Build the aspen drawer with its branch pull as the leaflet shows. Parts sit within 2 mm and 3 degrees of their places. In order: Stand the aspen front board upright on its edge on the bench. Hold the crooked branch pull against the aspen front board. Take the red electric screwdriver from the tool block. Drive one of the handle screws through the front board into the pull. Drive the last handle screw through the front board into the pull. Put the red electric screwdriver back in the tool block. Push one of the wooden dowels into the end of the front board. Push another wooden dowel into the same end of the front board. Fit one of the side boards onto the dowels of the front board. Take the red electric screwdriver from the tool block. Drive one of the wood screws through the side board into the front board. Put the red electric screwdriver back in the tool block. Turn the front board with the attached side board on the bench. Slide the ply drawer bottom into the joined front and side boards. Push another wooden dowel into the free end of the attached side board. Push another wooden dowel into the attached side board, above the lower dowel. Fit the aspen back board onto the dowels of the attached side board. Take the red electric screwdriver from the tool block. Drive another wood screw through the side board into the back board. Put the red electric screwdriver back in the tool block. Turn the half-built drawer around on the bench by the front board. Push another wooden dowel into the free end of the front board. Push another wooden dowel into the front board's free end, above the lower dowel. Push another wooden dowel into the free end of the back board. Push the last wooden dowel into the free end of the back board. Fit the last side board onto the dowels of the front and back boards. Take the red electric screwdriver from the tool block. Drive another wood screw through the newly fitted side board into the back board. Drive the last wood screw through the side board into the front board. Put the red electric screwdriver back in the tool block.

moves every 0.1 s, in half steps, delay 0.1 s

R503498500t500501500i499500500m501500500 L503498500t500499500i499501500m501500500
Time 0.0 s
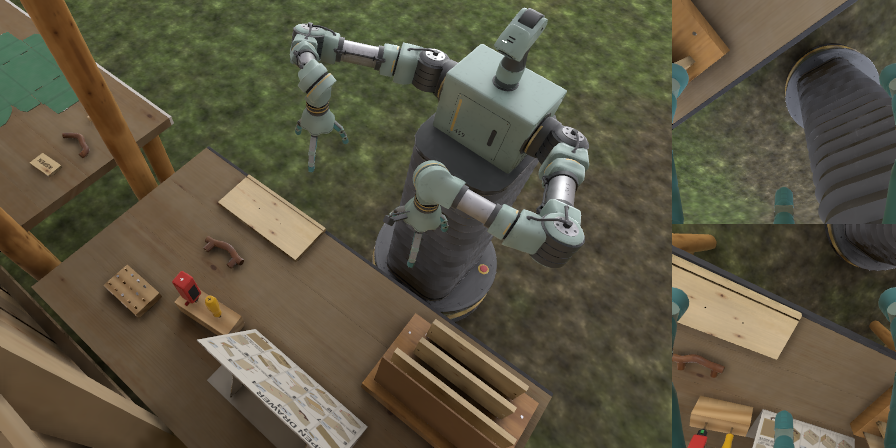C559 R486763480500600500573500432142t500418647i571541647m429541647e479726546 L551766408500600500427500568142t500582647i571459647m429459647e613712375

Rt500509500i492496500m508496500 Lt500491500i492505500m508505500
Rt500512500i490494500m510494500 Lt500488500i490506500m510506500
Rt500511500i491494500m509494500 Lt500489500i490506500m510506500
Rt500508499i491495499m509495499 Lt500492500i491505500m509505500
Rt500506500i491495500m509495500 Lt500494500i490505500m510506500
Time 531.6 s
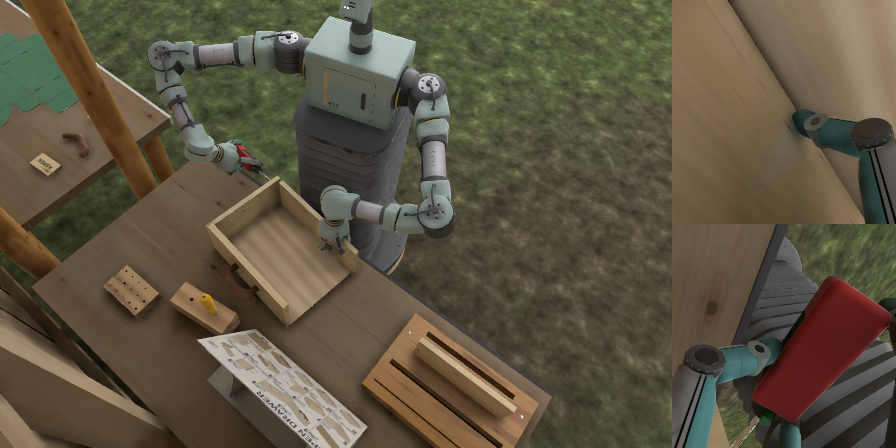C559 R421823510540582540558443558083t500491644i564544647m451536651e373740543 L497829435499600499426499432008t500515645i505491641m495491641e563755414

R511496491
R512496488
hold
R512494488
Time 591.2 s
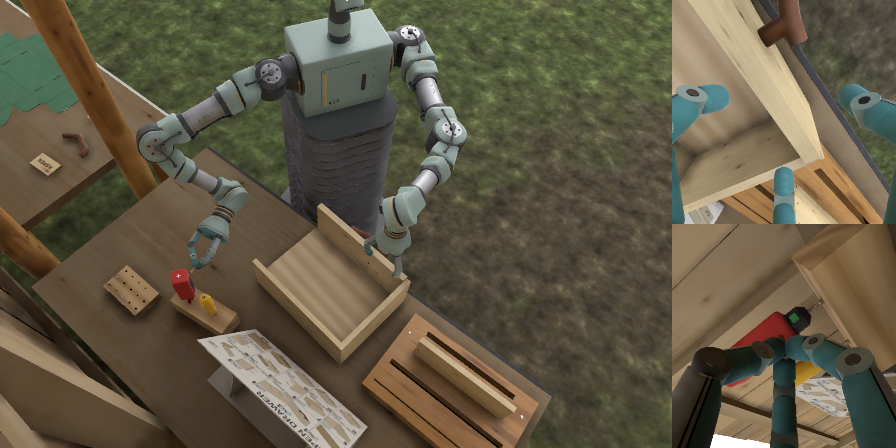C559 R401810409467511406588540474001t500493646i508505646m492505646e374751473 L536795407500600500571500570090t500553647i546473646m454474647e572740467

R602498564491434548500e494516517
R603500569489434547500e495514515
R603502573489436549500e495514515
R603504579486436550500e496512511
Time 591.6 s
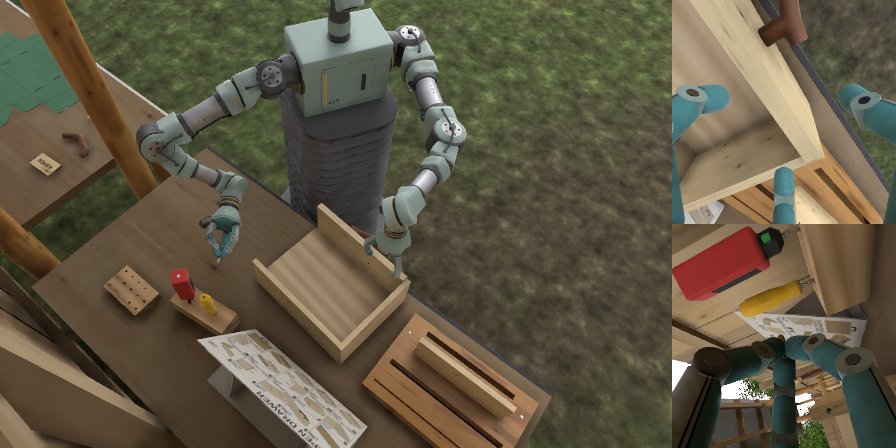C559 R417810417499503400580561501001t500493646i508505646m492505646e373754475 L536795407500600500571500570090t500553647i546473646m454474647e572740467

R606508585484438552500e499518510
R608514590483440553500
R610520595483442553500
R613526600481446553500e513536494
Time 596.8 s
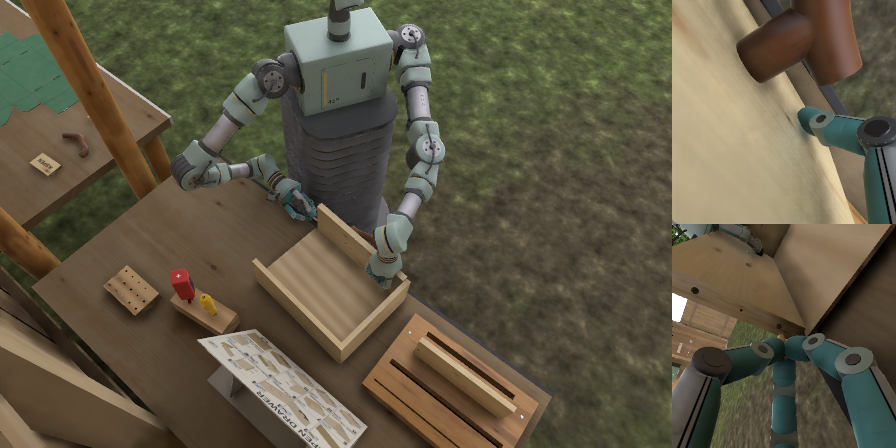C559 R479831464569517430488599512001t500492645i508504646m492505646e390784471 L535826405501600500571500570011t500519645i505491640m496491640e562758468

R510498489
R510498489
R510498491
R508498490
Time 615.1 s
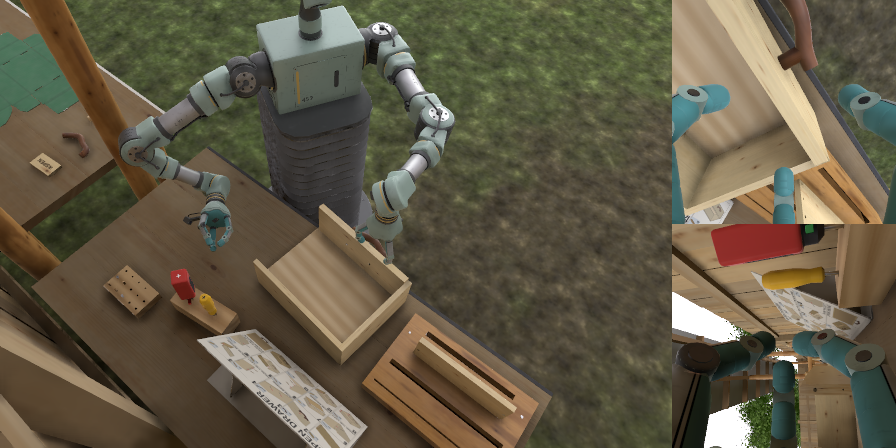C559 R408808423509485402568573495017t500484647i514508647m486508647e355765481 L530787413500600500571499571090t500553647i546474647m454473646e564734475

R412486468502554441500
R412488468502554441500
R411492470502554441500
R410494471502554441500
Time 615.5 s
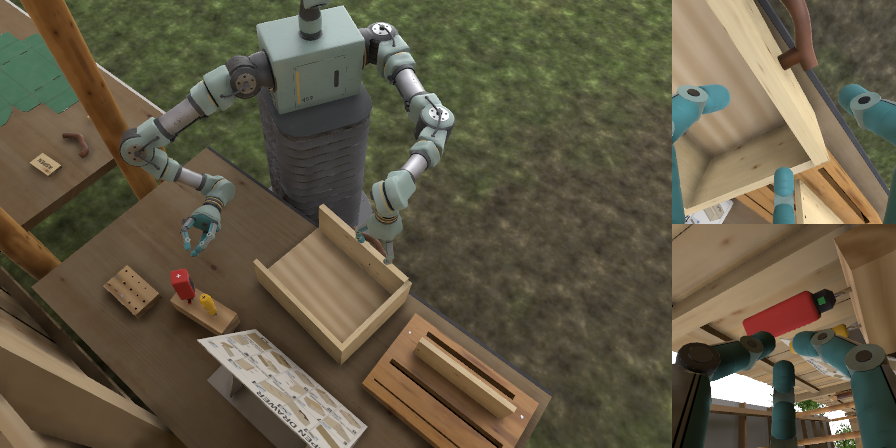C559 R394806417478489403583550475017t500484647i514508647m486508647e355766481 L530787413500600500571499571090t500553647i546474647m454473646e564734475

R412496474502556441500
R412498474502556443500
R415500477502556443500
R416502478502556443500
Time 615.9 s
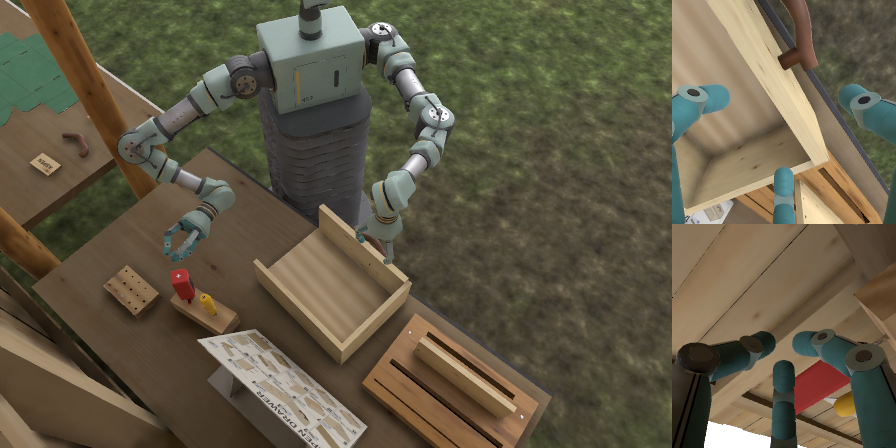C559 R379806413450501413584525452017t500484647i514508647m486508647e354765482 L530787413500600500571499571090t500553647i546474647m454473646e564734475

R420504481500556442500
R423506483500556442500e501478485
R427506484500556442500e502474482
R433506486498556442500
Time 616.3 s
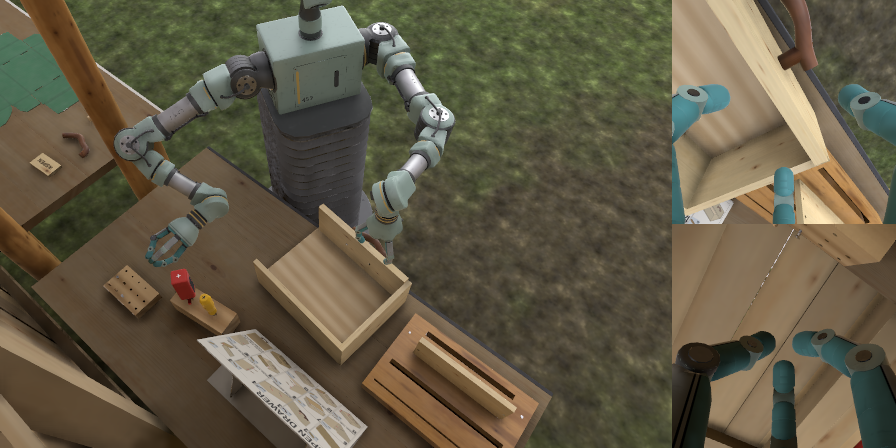C559 R366808410430519431571502429017t500484647i514508647m486508647e354763481 L530787413500600500571499571090t500553647i546474647m454473646e564734475

R436508487498556442500
R442510489496556441500
R446512491496554441500
R450514492496554441500
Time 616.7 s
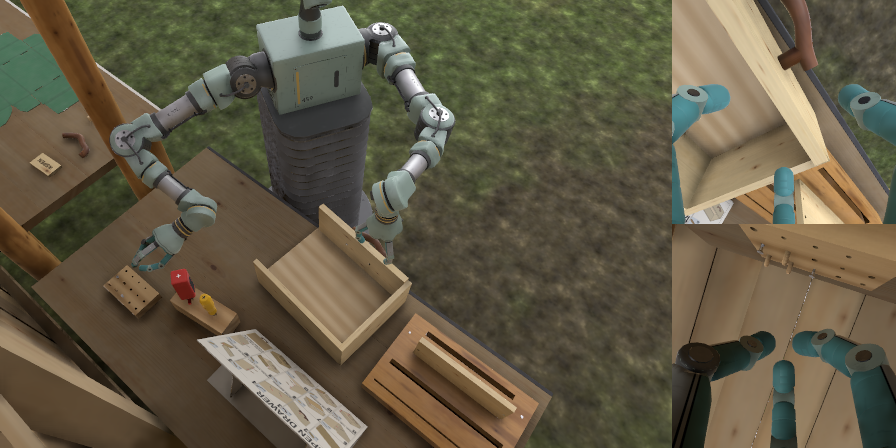C559 R356810408422541452545484412017t500484647i514508647m486508647e353758479 L530787413500600500571499571090t500553647i546474647m454473646e564734475

R453516494494552440500
R458518493494552440500
R462518494494550440500
R466518494495550438500
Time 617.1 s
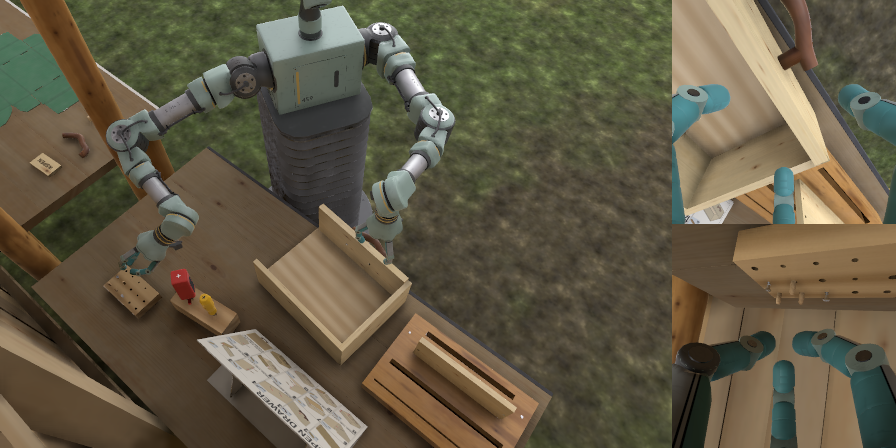C559 R348814407428563472513473405017t500484647i514508647m486508647e353754479 L530787413500600500571499571090t500553647i546474647m454473646e564734475

R469518493495550438500
R471518492495550438500
R474518490495550438500
R476516489494548436500
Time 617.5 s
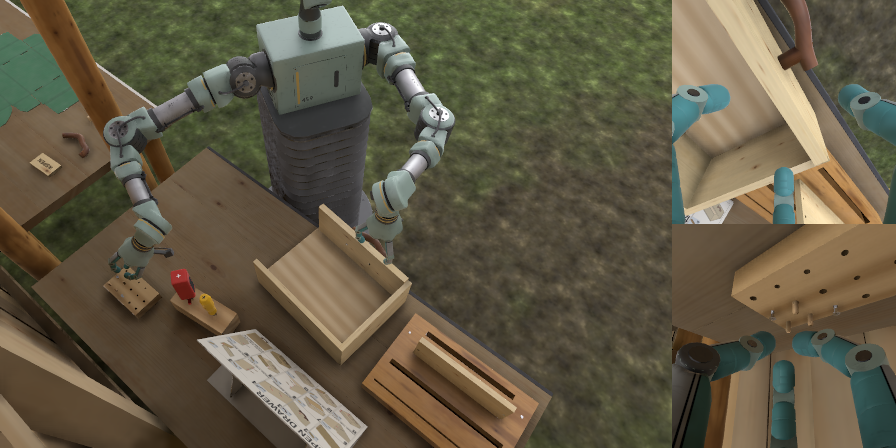C559 R344818406445583487479472406017t500484647i514508647m486508647e352752478 L530787413500600500571499571090t500553647i546474647m454473646e564734475

R476516489494548436500
R479514488495546438500
R480510486496544441500
R485508488496536452500
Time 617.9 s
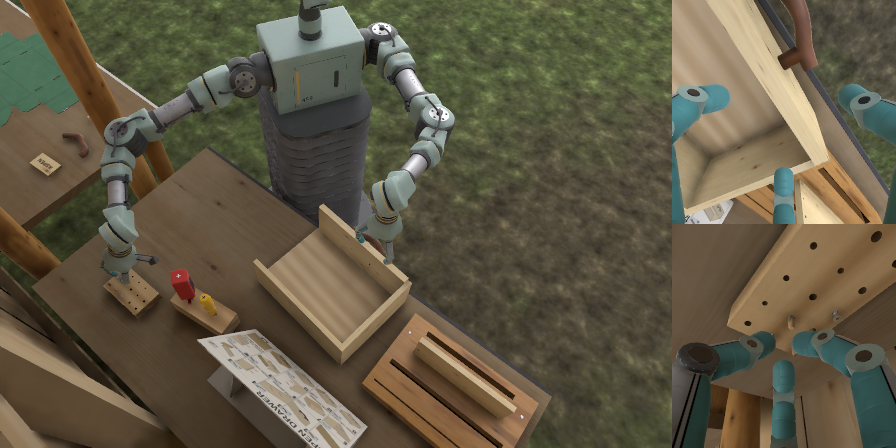C559 R340821404473596496448482417017t500484647i514508647m486508647e353753477 L530787413500600500571499571090t500553647i546474647m454473646e564734475

R490506492497528463500
R496504499498516476500
hold
hold
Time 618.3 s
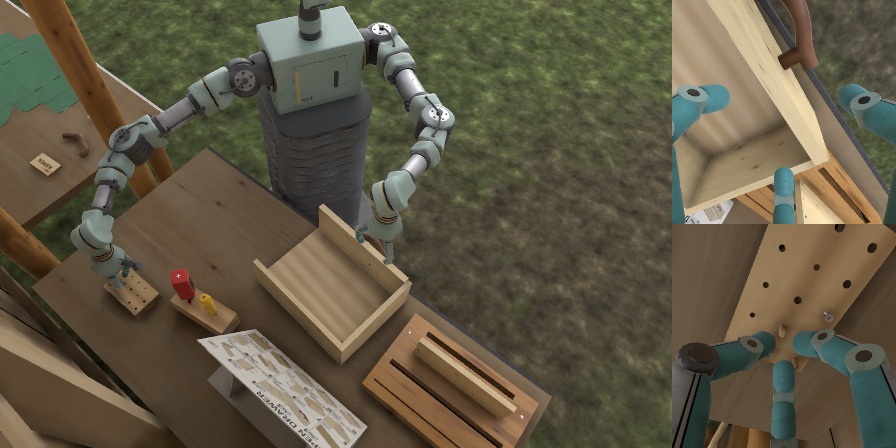C559 R339823402495600497432494427017t500484647i514508647m486508647e356756473 L530787413500600500571499571090t500553647i546474647m454473646e564734475

R501496504498502499500
hold
hold
hold
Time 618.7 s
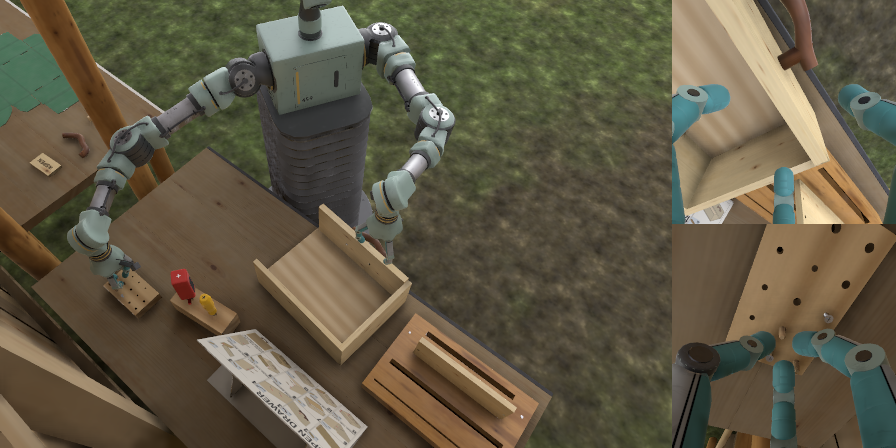C559 R339823402497600497431496428017t500484647i514508647m486508647e357756473 L530787413500600500571499571090t500553647i546474647m454473646e564734475

R501502503
R501508503t500507497i492495496m508496496
R503516503t500502500i498499500m502499500
R503520503t500508496i489494494m510494494
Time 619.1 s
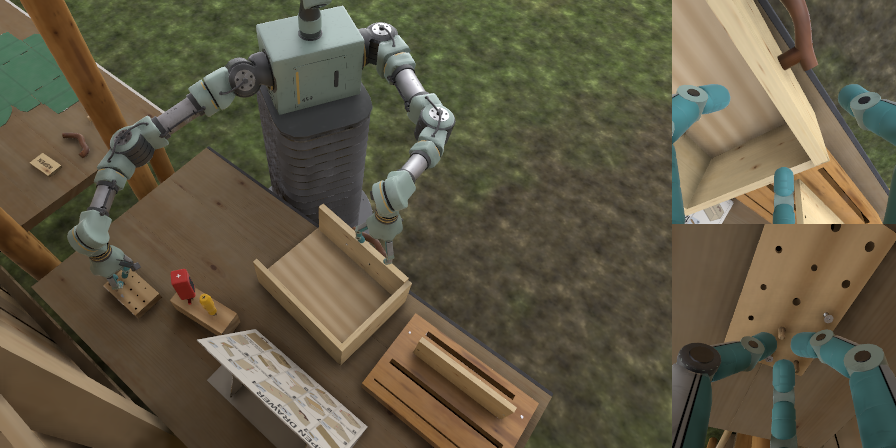C559 R339824402497600496431495428010t500487646i511506645m489507645e357757473 L530787413500600500571499571090t500553647i546474647m454473646e564734475

R503522503t500498502i503501502m498501502
R501520503t500498501
R501518504i505503503
R502514505
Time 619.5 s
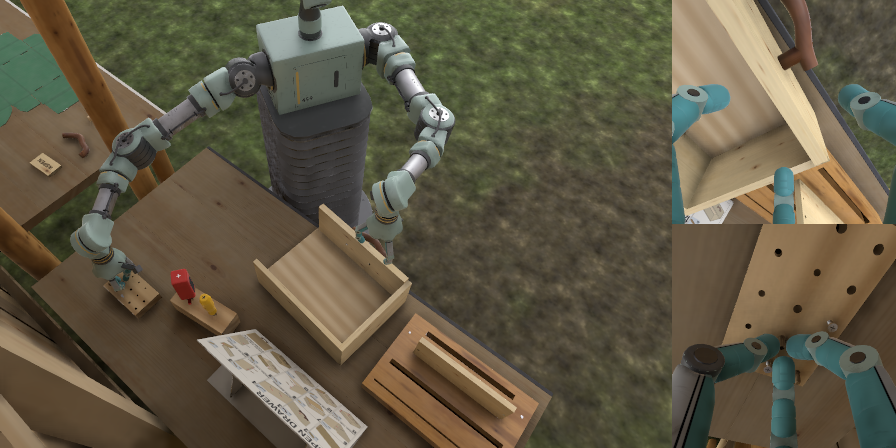C559 R339828402497600497431495428010t500487646i511506646m489506646e357758473 L530787413500600500571499571090t500553647i546474647m454473646e564734475

R502508505
R502504505
hold
hold
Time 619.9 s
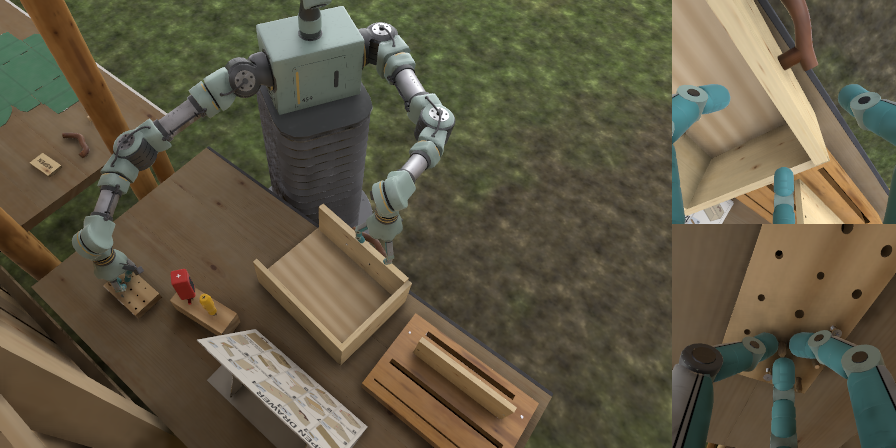C559 R339830402497600496431495428012t500486646i512507646m488507647e358760472 L530787413500600500571499571090t500553647i546474647m454473646e564734475

hold
R501498503t500504500i496498500m504498500
hold
Rt500504500i496498500m505498500
Rt500504500i496497500m505497500
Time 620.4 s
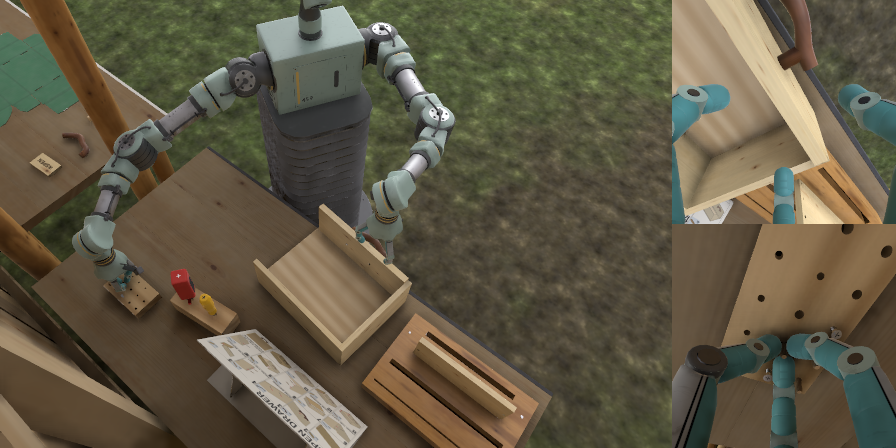C559 R339830402497600496431495428005t500489646i509505647m491505647e358760472 L530787413500600500571499571090t500553647i546474647m454473646e564734475

Rt500504500i496497500m505497500
Rt500502499i497498498m503498498
Rt500505497i493496495m507496495
Rt500508495i489494492m511494492
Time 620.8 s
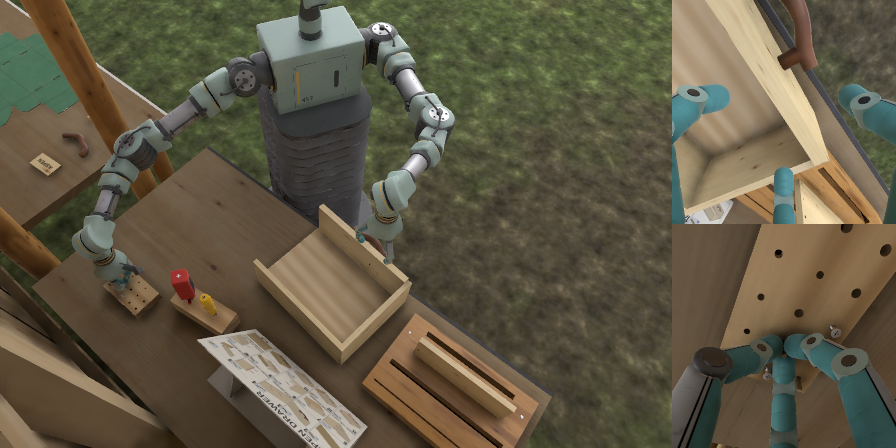C559 R339830402497600496431495428003t500490647i508504647m492504647e358760472 L530787413500600500571499571090t500553647i546474647m454473646e564734475

hold
hold
R501498504
Rm510494494
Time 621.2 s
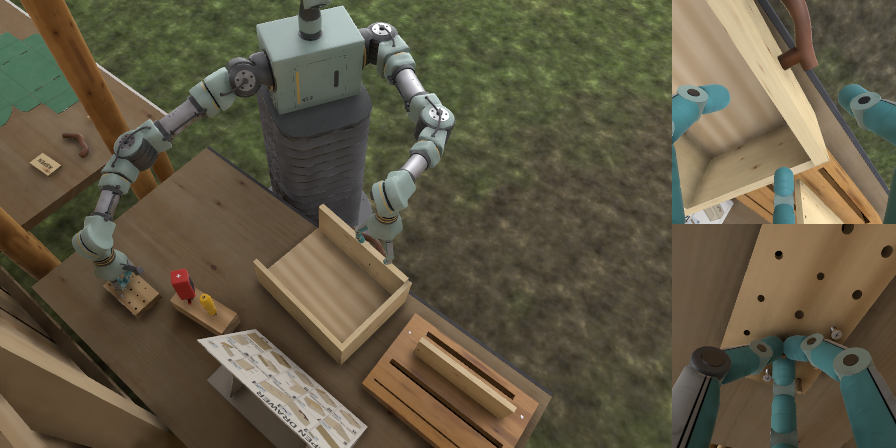C559 R339830402497600497431495428001t500491646i507504646m493504646e358760472 L530787413500600500571499571090t500553647i546474647m454473646e564734475

hold
hold
hold
R501494503
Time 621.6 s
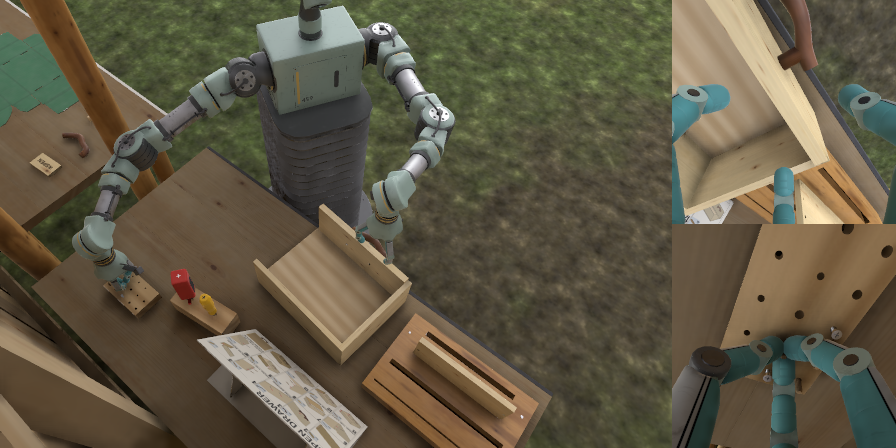C559 R339830402497600496431495428001t500491646i507504646m493504646e358760472 L530787413500600500571499571090t500553647i546474647m454473646e564734475

R501490503
R501482503
R502472505
R502460505500500500500
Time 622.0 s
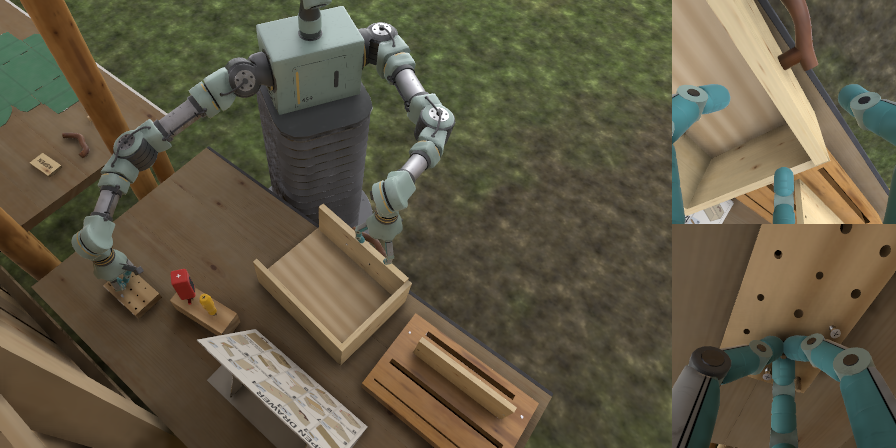C559 R339829402497600497431496428001t500491646i507504646m493504646e358760472 L530787413500600500571499571090t500553647i546474647m454473646e564734475

R507450505501502498500
R524448509503502491500
R548448515507504481500
R585456525514506467500
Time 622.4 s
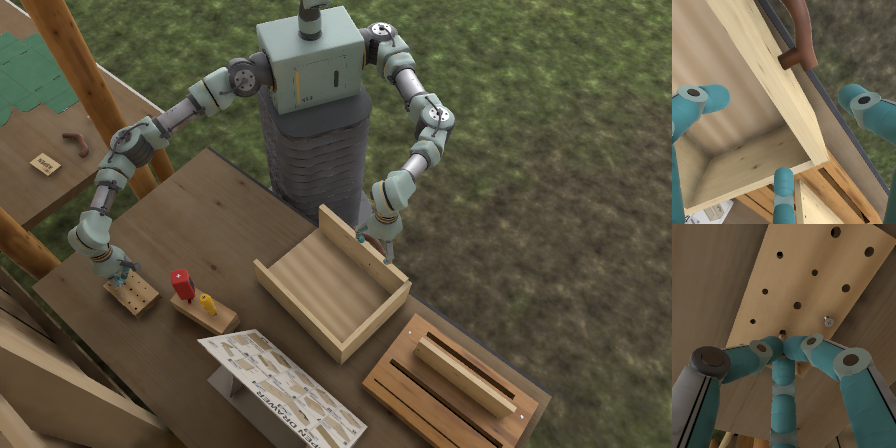C559 R340823402499600497430497429001t500491646i507504646m493504646e357757473 L530787413500600500571499571090t500553647i546474647m454473646e564734475

R615466534518508456500
R641476541524512447500
R652480545525514443500
R657486549527516444500
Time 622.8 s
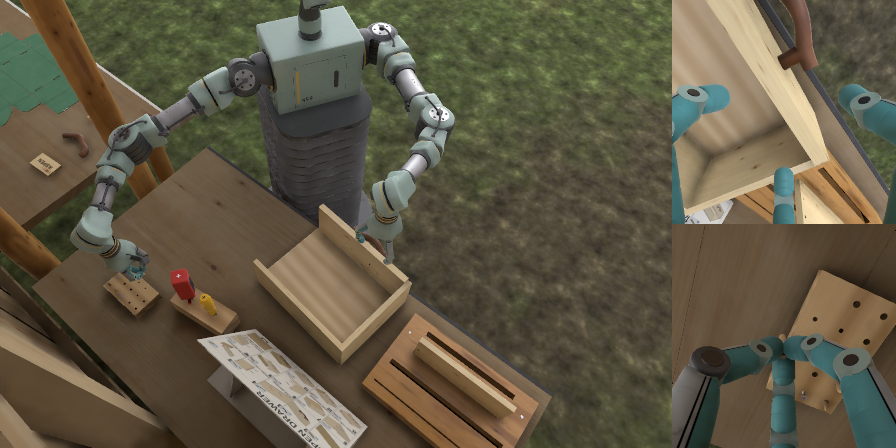C559 R357818407520598506429519432001t500491646i507504646m493504646e356755473 L530787413500600500571499571090t500553647i546474647m454473646e564734475

R659488550529518445500
R658494551529520449500
R660498552531524452500
R662504553529526455500
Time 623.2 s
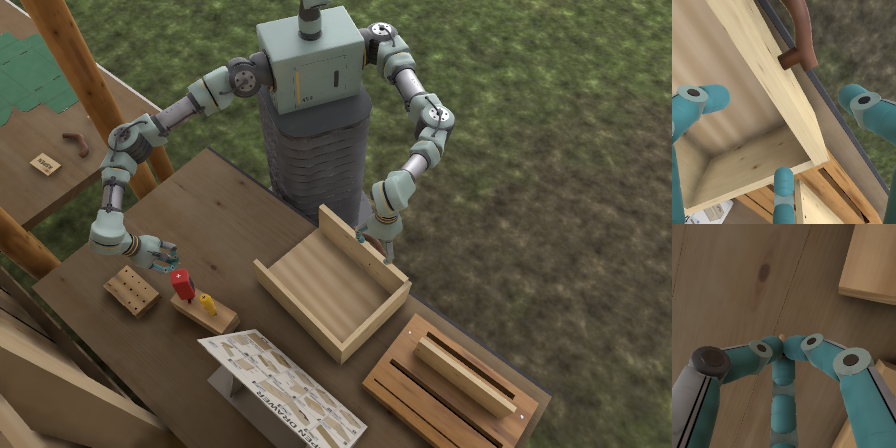C559 R381817414547587516432547443001t500491646i507504646m493504646e355755475 L530787413500600500571499571090t500553647i546474647m454473646e564734475

R662506553528530457500
R662506551528534459500
R664506547527538461500
R663502543525542462500
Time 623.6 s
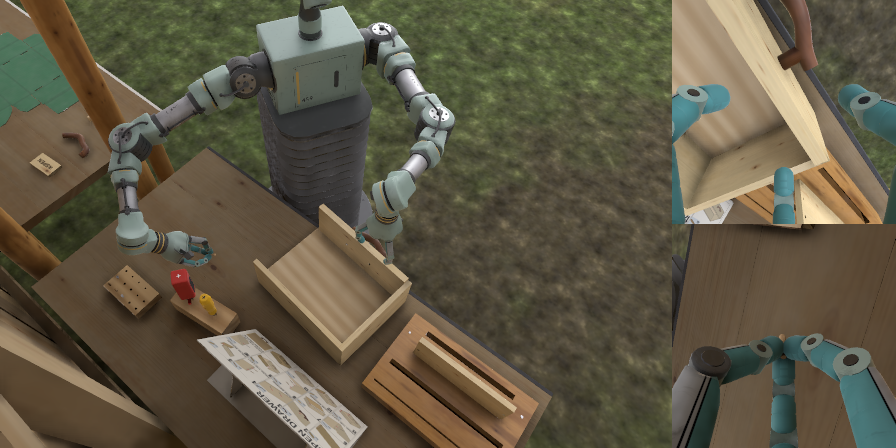C559 R406818421567572519437568462001t500491646i507504646m493504646e354757477 L530787413500600500571499571090t500553647i546474647m454473646e564734475

R665498539521546461500
R664492535518548457500
R666486531515552454500e502554530
R665480526512552449500e512588543
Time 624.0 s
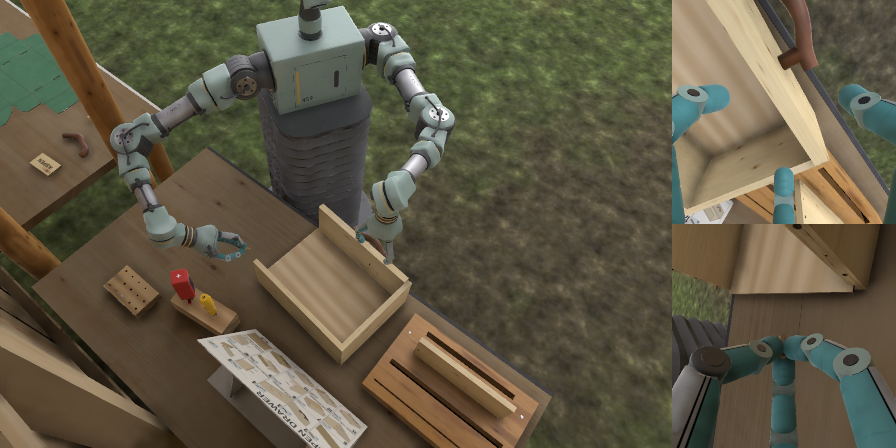C559 R431817426583555509446583483001t500491646i507504646m493504646e353760481 L530787413500600500571499571090t500553647i546474647m454473646e564734475

R662474523508552443500e526624556
R652468522505552440500e540646566
R637466520503548439500e553650571
R611468517501540449500e556632563
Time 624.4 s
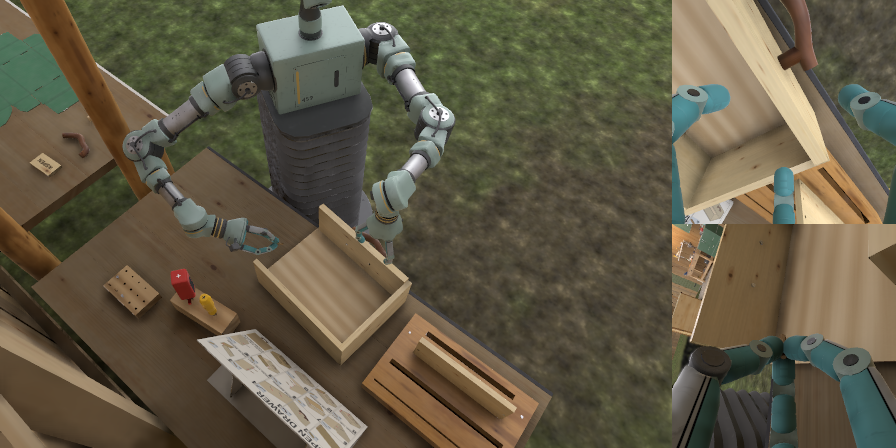C559 R455813429595530488469595499001t500491646i507504646m493504646e356775487 L530787413500600500571499571090t500553647i546474647m454473646e564734475

R584472514500530460500e552604549
R552482508499520474500
hold
hold
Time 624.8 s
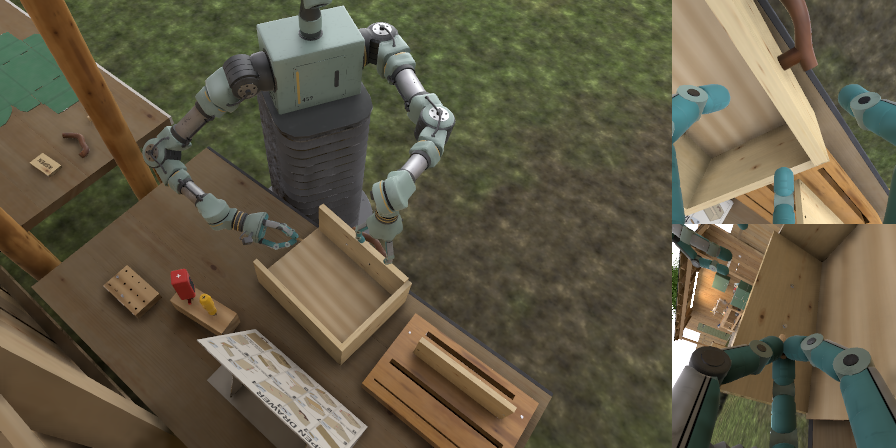C559 R468809430596510473490599503001t500491646i507504646m493504646e363792496 L530787413500600500571499571090t500553647i546474647m454473646e564734475

hold
Rt500508496i490495495m509494494
hold
B500500499
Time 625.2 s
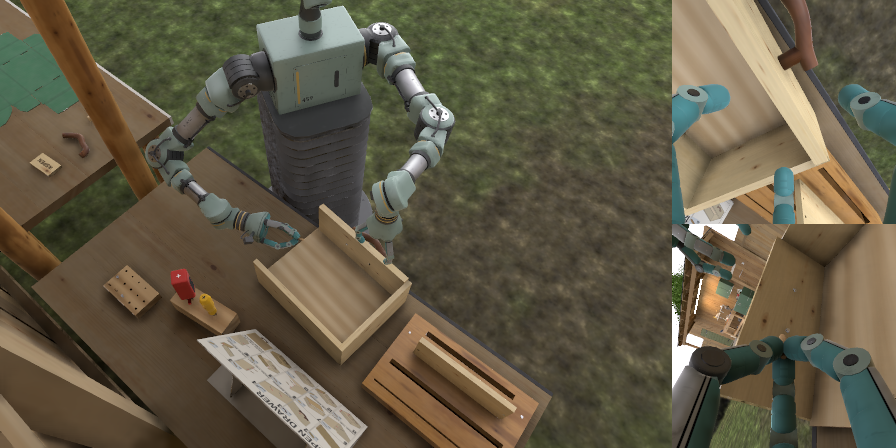C559 R468809430596509472492600503001t500491646i507504646m493504646e364794497 L530787413500600500571499571090t500553647i546474647m454473646e564734474

B498502492
B494506479
R501496504 B489511463
B485515449
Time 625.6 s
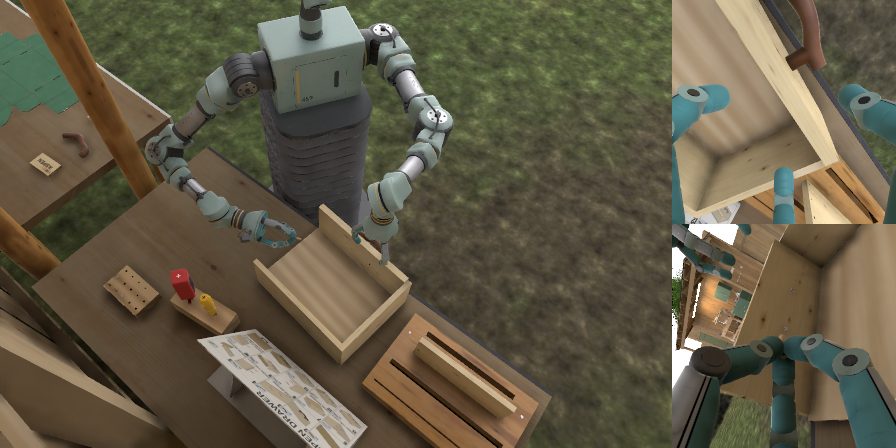C559 R465809431595509469492600503001t500491646i507504646m493504646e363794501 L526788412500600501573499568090t500553647i546474647m454473646e563734474

B482518437
B480520428
B479522423
B479523421
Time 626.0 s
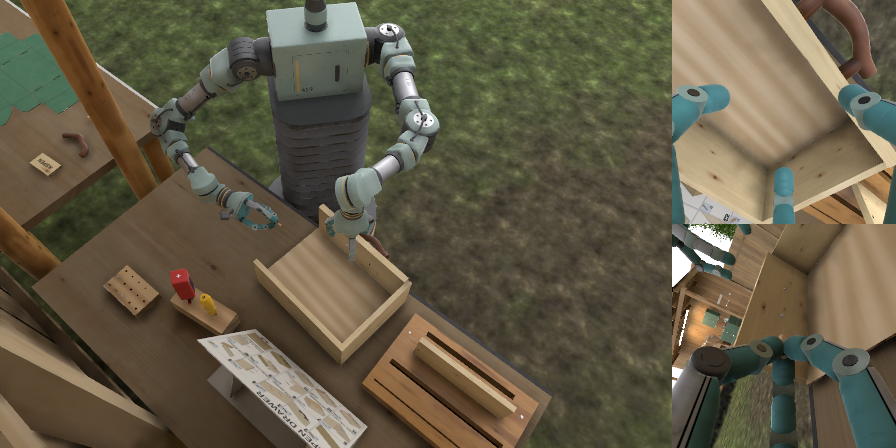C559 R449809446587509452492600504001t500491646i507504646m493504646e361794529 L505787416500600500584500554090t500553647i546474647m454473646e554734470

B479523423
B480521428
B482518436
B486514448
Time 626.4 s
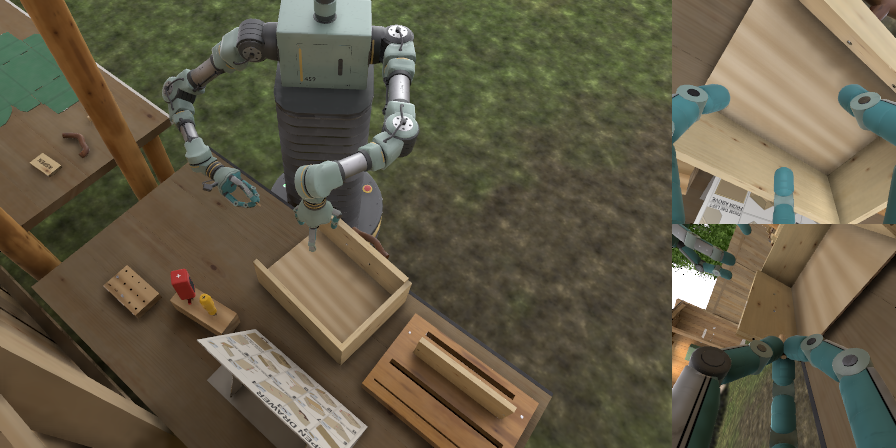C559 R433809465576509435493600506001t500491646i507504646m493504646e365794565 L483787424501600500594499535090t500553647i546474647m454473646e540734466

B490510462
B494506478
hold
hold
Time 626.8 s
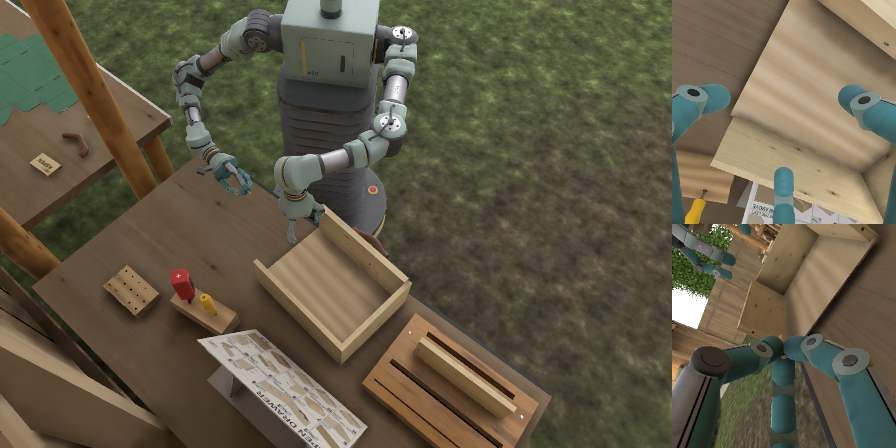C559 R427809474569509428494600506001t500491646i507504646m493504646e370794584 L472787429501600500597499526090t500553647i546474647m454473646e532734466

hold
hold
hold
hold
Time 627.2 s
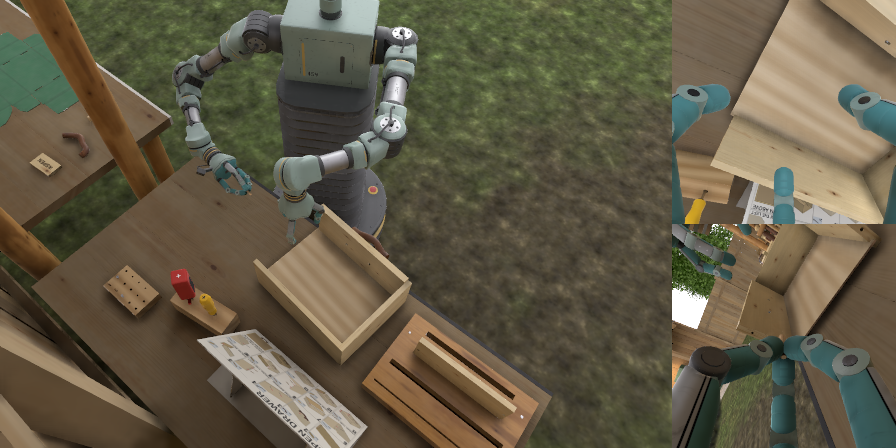C559 R427809474569509428494600506001t500491646i507504646m493504646e370794584 L472788429501600500596499526090t500553647i546474647m454473646e532734466

hold
hold
R507502505497496507500 L520500497500496500500
R516508511492492515500 L541502489500492500500
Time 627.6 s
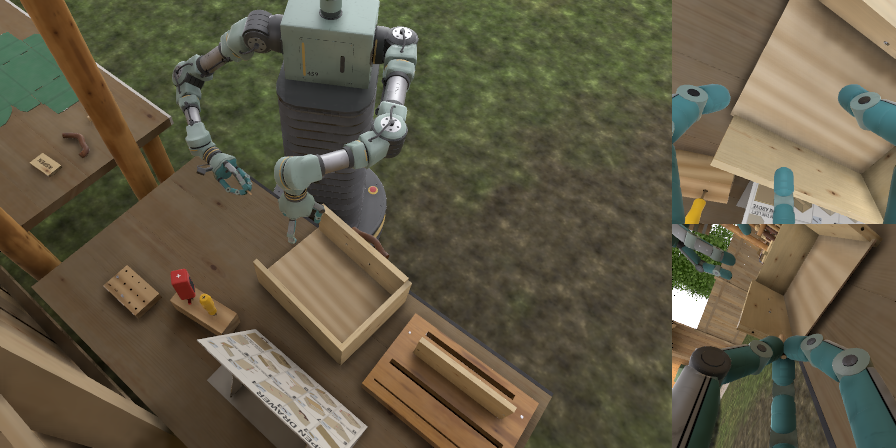C559 R427809474569509428494600506001t500491646i507504646m493504646e370794584 L472787429501600500596499526090t500553647i546474647m454473646e533734466

R532520521485486529500 L577506477500484500500
R548528531477482542500 L610510465500476500500
R569532535470478550500 L635514457500472500500
R587532536464478553500 L648516451500468500500
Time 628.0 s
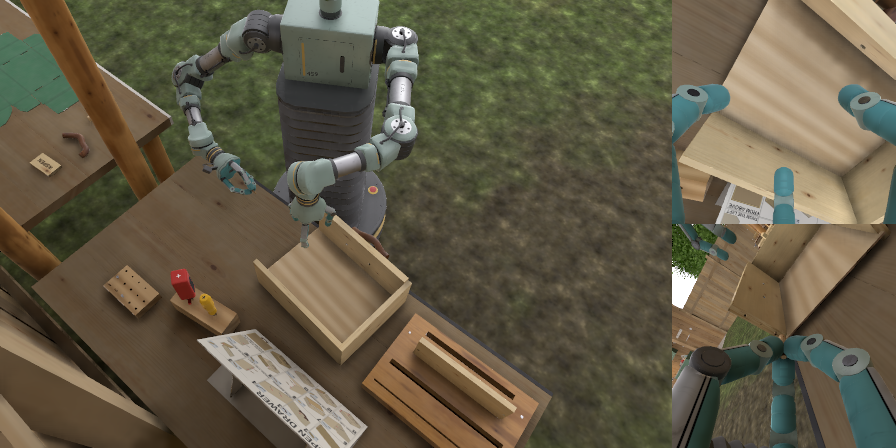C559 R432812477572514432480598498001t500491646i507504646m493504646e370794584 L483789425501600500594499534090t500553647i546474647m454473646e539735465

R609522530463484545500 L654516450500466500500
R623512520463490535500 L655516448500466500500
R630494500472498515500e537548457 L654514450500466500500
R631480482481506495500e575582461 L652514450500466502500
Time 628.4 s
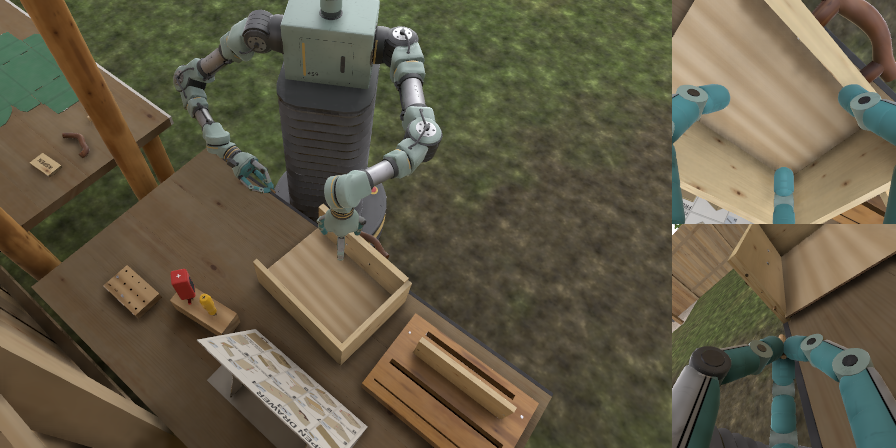C559 R447817481574518435459589478001t500491646i507504646m493504646e371795582 L505791417501600500587499550090t500553647i546474647m454473646e555737465

R624472463498512476500e614610469 L650516450500466502500
R613468449514516463500e646620473 L646516451498468500500
R596468441531516454500e655612472 L625512459498472500500
R581472442541514453500i491494494 L598508469498478500500
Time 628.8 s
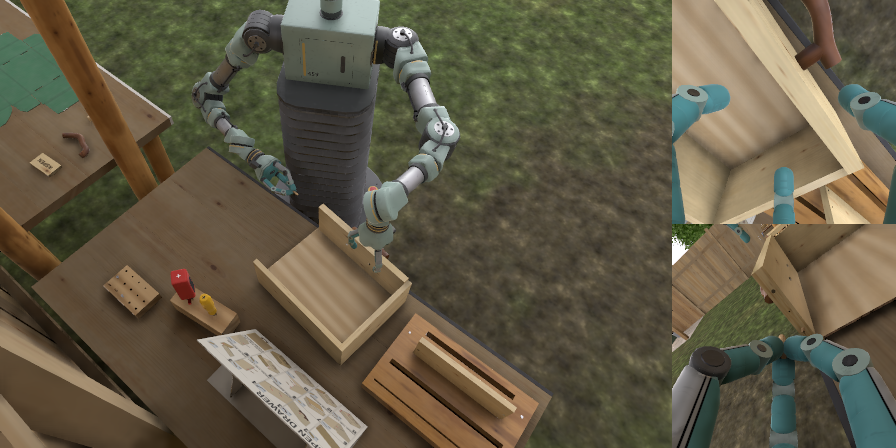C559 R465813476572509431468592479001t500491646i507504646m493504646e384809577 L527794409500600500577500564090t500553647i546474647m454473646e567739466

R566480446543512456500 L560504482
R555486454540510463500 L531502493
R544494462530506473500 L512498498
R535502470
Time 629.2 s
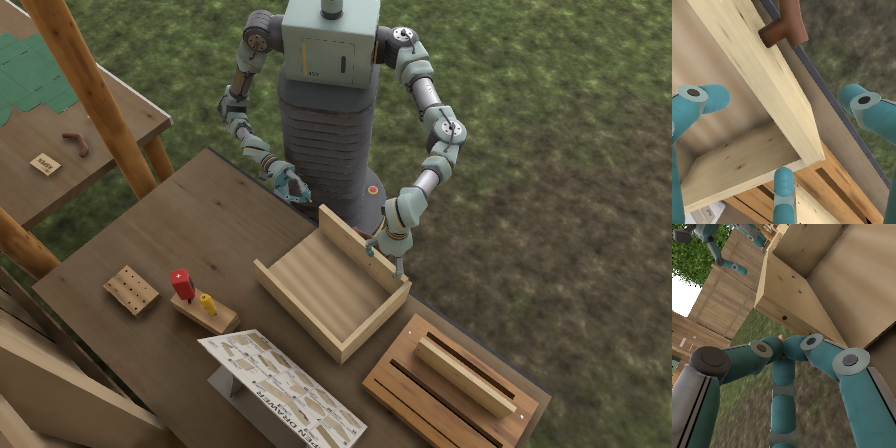C559 R476810467570508429488599500001t500491646i507504646m493504646e405821572 L537795406499600500572501569090t500553647i546474647m454473646e572739468

R527506477
R520508485
R511504490
hold
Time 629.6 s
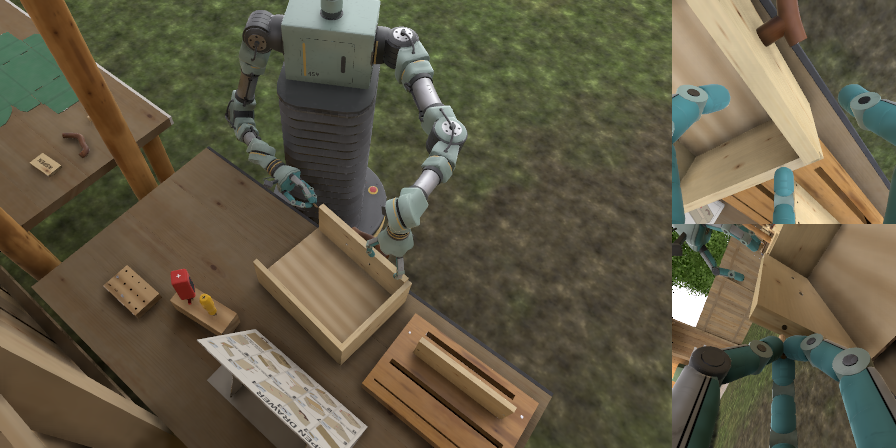C559 R480811463570509429493600506001t500491646i507504646m493504646e412824568 L537795406499600500572501570090t500553647i546474647m454473646e572739468

hold
R500498502
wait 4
R496498503 L497498505
hold
hold
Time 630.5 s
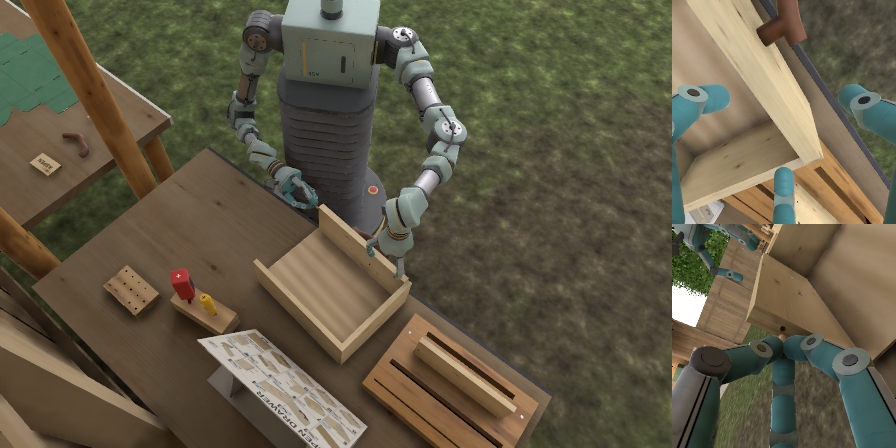C559 R480811463570509429493600506001t500491646i507504646m493504646e413824568 L537795406499600500572501570090t500553647i546474647m454473646e572739468

hold
hold
L494508499t500497500i497502500m503502500
L489526496500498498500t500488500i490506500m510506500
L487556492t500488500i490506500m511506500
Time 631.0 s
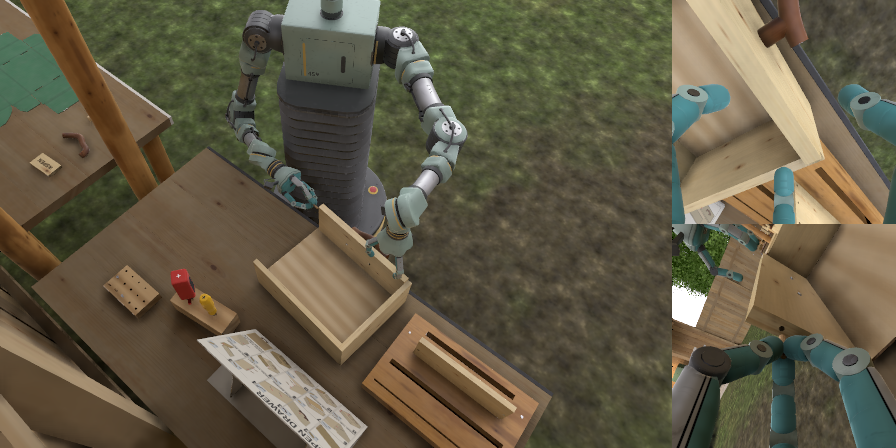C559 R480812463570509429493600506001t500491646i507504646m493504646e412824568 L537795406499600500572501569089t500552647i545474647m455474646e572739468

L488586492t500488500i490506500m510506500
L493610495t500488500i489506500m510506500
L496620499t500488500i489506500m510506500
L498610502t500488500i489506500m510506500
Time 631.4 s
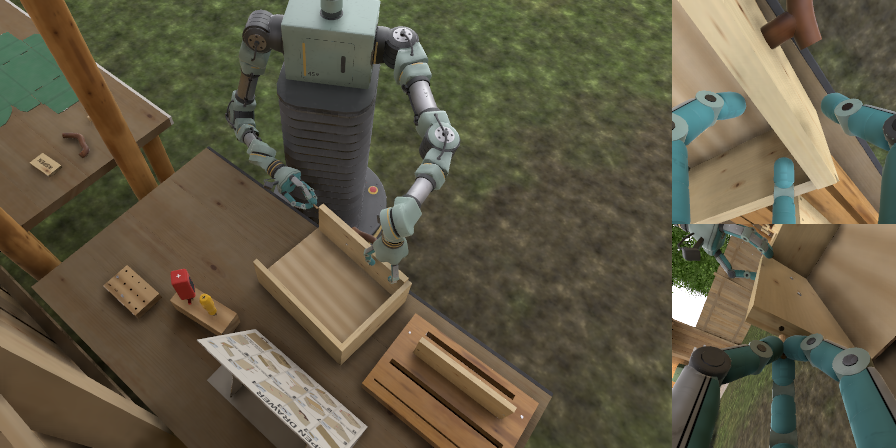C559 R480812463570509429493600506001t500491646i507504646m493504646e412824568 L535806404500600500571500570061t500538647i534481647m466480647e568745467

L501594504t500488500i489506500m510506500
L501568504t500488500i489506500m510506500
L499550504t500488500i489506500m510506500
L501534504t500499500i496503500m508505500
